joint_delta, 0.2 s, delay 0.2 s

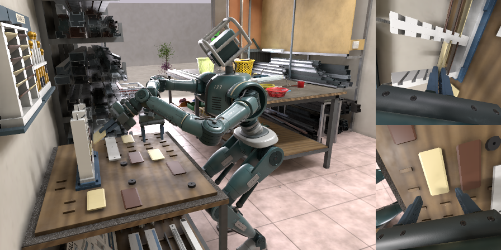R joints 98 1 -93 75 -81 90 -16, 461 69 94, 1 0 -100, 100 -1 1, 74. L joints 76 35 -58 88 -142 72 134, 682 194 199, 82 -2 -56, -56 1 -83, 4. Torso joints 181. Base. Camera 704 1266 532, -31 -90 -30, -94 34 -3

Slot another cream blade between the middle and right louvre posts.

R499499501497502501499500 L506486498484493508507496 B500500500
